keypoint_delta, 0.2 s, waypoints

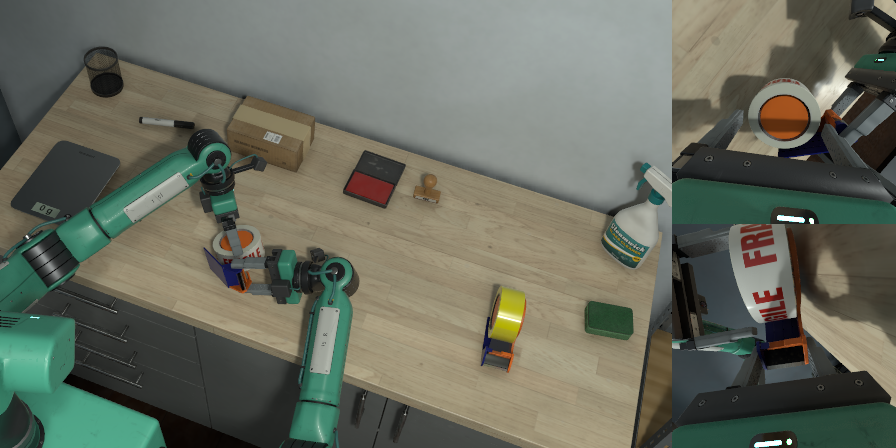R -107 1397 852, -96 25 14, 20 94 -29, 57. L -129 1386 952, 21 94 -28, 20 -32 -92, 110. Camera 1475, 5 81 58, 100 -6 0

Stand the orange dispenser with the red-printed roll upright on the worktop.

R570454473503566461537538527 L369436493546528565578448583
